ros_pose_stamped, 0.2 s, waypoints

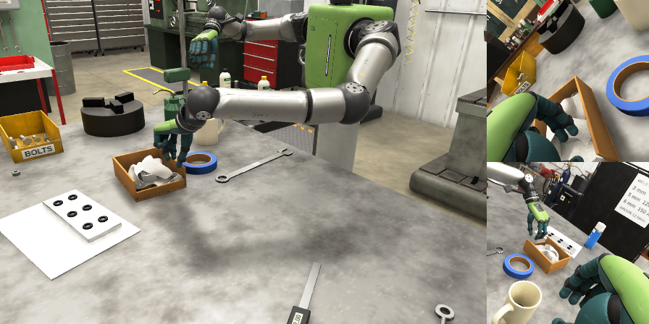R 477 -119 1136, 8 37 -93, 70 64 32, 25, tips 15 27 124, 21 66 125, 4 67 126, -13 67 121, -28 70 110. L 674 283 986, 16 -9 -98, -35 93 -14, 24, tips 15 -27 124, 24 -66 125, 6 -66 125, -10 -40 66, -21 -39 59. Camera 799 1168 1398, -30 -85 -43, -94 33 1
right_pose: {position: {x: 0.4771, y: -0.1189, z: 1.1356}, orientation: {x: -0.379, y: -0.905, z: -0.189, w: 0.033}}
right_gripper: {position: 0.0246}
right_thumb: {thumb_x: 0.0152, thumb_y: 0.0270, thumb_z: 0.1241}
right_index: {index_x: 0.0210, index_y: 0.0663, index_z: 0.1251}
right_middle: {middle_x: 0.0041, middle_y: 0.0669, middle_z: 0.1256}
right_ring: {ring_x: -0.0125, ring_y: 0.0670, ring_z: 0.1215}
right_little: {little_x: -0.0276, little_y: 0.0695, little_z: 0.1096}
left_pose: {position: {x: 0.6740, y: 0.2834, z: 0.9859}, orientation: {x: -0.182, y: 0.979, z: -0.061, w: 0.069}}
left_gripper: {position: 0.0238}
left_thumb: {thumb_x: 0.0150, thumb_y: -0.0272, thumb_z: 0.1242}
left_index: {index_x: 0.0239, index_y: -0.0657, index_z: 0.1255}
left_middle: {middle_x: 0.0061, middle_y: -0.0663, middle_z: 0.1251}
left_ring: {ring_x: -0.0096, ring_y: -0.0402, ring_z: 0.0659}
left_little: {little_x: -0.0214, little_y: -0.0391, little_z: 0.0594}

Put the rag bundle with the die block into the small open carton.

right_pose: {position: {x: 0.4769, y: -0.1189, z: 1.1357}, orientation: {x: -0.379, y: -0.905, z: -0.189, w: 0.033}}
right_thumb: {thumb_x: 0.0152, thumb_y: 0.0270, thumb_z: 0.1242}
right_middle: {middle_x: 0.0040, middle_y: 0.0667, middle_z: 0.1264}
right_ring: {ring_x: -0.0125, ring_y: 0.0669, ring_z: 0.1213}
right_little: {little_x: -0.0276, little_y: 0.0697, little_z: 0.1096}
left_pose: {position: {x: 0.6741, y: 0.2831, z: 0.9858}, orientation: {x: -0.179, y: 0.979, z: -0.061, w: 0.069}}
left_gripper: {position: 0.0241}
left_thumb: {thumb_x: 0.0151, thumb_y: -0.0270, thumb_z: 0.1242}
left_index: {index_x: 0.0240, index_y: -0.0659, index_z: 0.1255}
left_middle: {middle_x: 0.0061, middle_y: -0.0665, middle_z: 0.1252}
left_ring: {ring_x: -0.0096, ring_y: -0.0402, ring_z: 0.0660}
left_little: {little_x: -0.0211, little_y: -0.0391, little_z: 0.0588}
